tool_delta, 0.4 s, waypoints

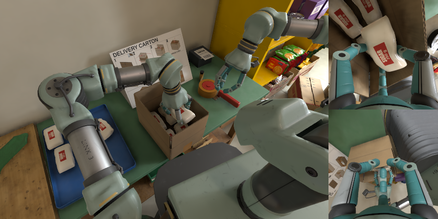R 215 476 491, -35 91 -24, -13 -30 -94, 20, tips 0 -18 146, 16 9 147, -15 9 147. L 50 559 425, 20 98 3, 80 -19 57, 65, tips 0 38 147, 41 -25 147, -29 -20 147. Base. Camera 733, -1 78 63, 100 2 0

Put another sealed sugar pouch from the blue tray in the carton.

R500500500500500500500t500500500i500500500m500500500 L492490590500501499485t500495499i500501500m503504499 B500500500
